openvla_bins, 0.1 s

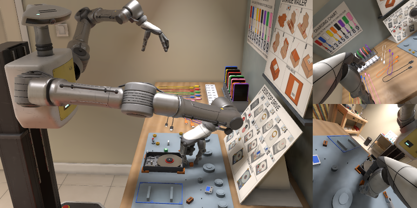R 133 218 1120, -2 93 38, -99 3 -12, 8, tips 16 33 134, 16 68 135, 7 47 81, -11 43 71. L -10 -292 1566, 3 93 38, -100 -1 9, 104, tips 9 10 133, 25 -112 135, 6 -113 135, -11 -113 131. Base. Camera 662, -2 -92 -38

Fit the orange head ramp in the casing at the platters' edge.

128 128 128 128 128 128 2 128 129 128 128 127 128 128 128 128 128 128 128 128 128 128 128 128 128 255 128 128 128 128 128 128 128 128 128 128 128 128 128 128 128
